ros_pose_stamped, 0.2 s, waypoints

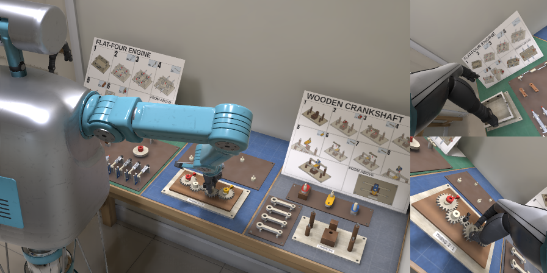R 299 -445 46, 0 0 -100, 99 -12 0, 5, tips 16 32 125, 16 60 126, 6 44 68. L 441 135 316, 0 0 -100, -100 0 0, 96, tips 15 12 123, 21 -106 124, 4 -106 125. Base. Camera -837 -711 1067, 79 21 -58, 27 -96 3
right_pose: {position: {x: 0.2985, y: -0.4449, z: 0.0461}, orientation: {x: -0.748, y: -0.663, z: 0.001, w: 0.001}}
right_gripper: {position: 0.0050}
right_thumb: {thumb_x: 0.0159, thumb_y: 0.0320, thumb_z: 0.1249}
right_index: {index_x: 0.0155, index_y: 0.0602, index_z: 0.1259}
right_middle: {middle_x: 0.0064, middle_y: 0.0439, middle_z: 0.0683}
left_pose: {position: {x: 0.4410, y: 0.1352, z: 0.3165}, orientation: {x: 0.707, y: -0.707, z: 0.000, w: 0.000}}
left_gripper: {position: 0.0960}
left_thumb: {thumb_x: 0.0152, thumb_y: 0.0120, thumb_z: 0.1231}
left_index: {index_x: 0.0212, index_y: -0.1057, index_z: 0.1242}
left_middle: {middle_x: 0.0041, middle_y: -0.1062, middle_z: 0.1253}
base: {forward: 0.0000, left: 0.0000, turn_left: 0.000}

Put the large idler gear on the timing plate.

right_pose: {position: {x: 0.2985, y: -0.4449, z: 0.0421}, orientation: {x: -0.748, y: -0.663, z: 0.001, w: 0.001}}
right_gripper: {position: 0.0000}
right_thumb: {thumb_x: 0.0157, thumb_y: 0.0385, thumb_z: 0.1226}
right_index: {index_x: 0.0164, index_y: 0.0543, index_z: 0.1242}
right_middle: {middle_x: 0.0063, middle_y: 0.0439, middle_z: 0.0684}
left_pose: {position: {x: 0.4417, y: 0.1357, z: 0.3155}, orientation: {x: 0.707, y: -0.707, z: 0.000, w: 0.000}}
base: {forward: -0.0001, left: -0.0006, turn_left: 0.000}
